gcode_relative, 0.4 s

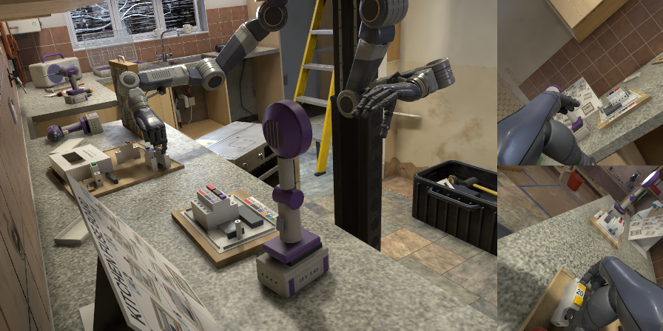R 541 -339 981, 0 0 -100, 10 100 0, 24, tips 15 19 124, 14 72 125, 7 45 63, -10 42 56, -22 42 51. L 317 309 1091, 62 -17 -77, -74 21 -64, 96, tips 15 12 123, 21 -106 124, 4 -106 125, -13 -107 122, -28 -104 102. Base. Camera 1199 817 1402, -62 -69 -37, -71 70 -10

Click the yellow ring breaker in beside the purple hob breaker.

T1 G91 G1 X-0.9 Y0.4 Z57.3 A0.0 B0.0 C0.0 S8.9
